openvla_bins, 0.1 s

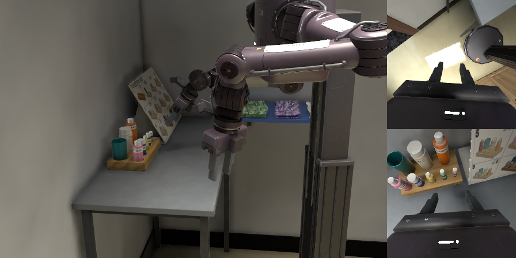R -90 -38 1818, -52 73 43, 30 -31 90, 68. L 66 107 1098, -10 90 43, 71 -24 66, 41. Base. Camera 688, -2 -95 -32

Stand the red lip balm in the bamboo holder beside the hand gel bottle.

136 125 121 129 122 129 210 128 128 128 128 128 128 95 128 128 128
